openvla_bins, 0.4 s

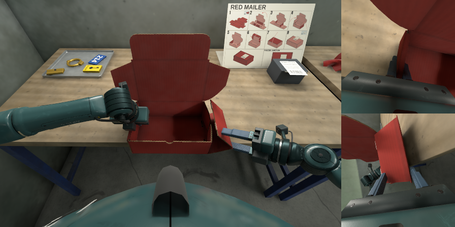R 176 78 497, -81 -15 56, 36 64 69, 64. L -123 33 588, 1 28 96, 100 2 -1, 9. Base. Head 0 48. Camera 1265, 0 -67 -74

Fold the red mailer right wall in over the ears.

119 116 130 123 143 104 146 128 128 128 128 128 128 0 128 128 128 128 128
